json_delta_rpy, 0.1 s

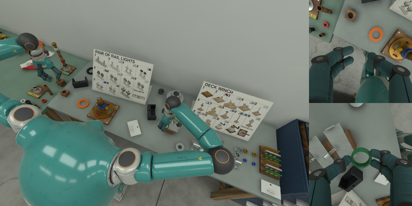R 361 -303 137, 1 -1 -100, -93 38 -2, 35, tips 0 -26 145, 12 25 146, -12 26 147. L 312 377 263, 1 0 -100, 43 -90 0, 26, tips 0 22 145, 12 -21 147, -12 -21 147. Base. Camera -61 -318 954, 54 14 -83, 36 -93 9

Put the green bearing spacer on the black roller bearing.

{"right": {"position": {"x": -1.8, "y": 23.7, "z": 4.9}, "rotation": {"roll": -0.4, "pitch": -0.2, "yaw": 3.7}, "grip": 0.16}, "left": {"grip": 0.20}}
